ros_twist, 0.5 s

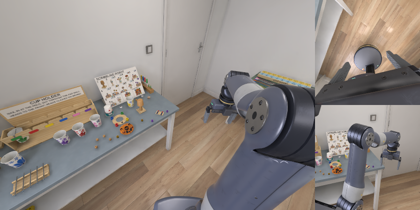R 447 -126 1080, 0 0 -100, 0 -100 0, 110. Base. Camera 26 157 1528, 76 3 -65, 5 -100 0

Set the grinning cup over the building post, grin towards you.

twist: {linear: {x: -0.002, y: 0.001, z: 0.000}, angular: {x: 0.00, y: 0.00, z: 0.00}}
gripper: {position: 0.110}
cmd_vel: {linear: {x: 0.051, y: -0.025}, angular: {z: 0.077}}
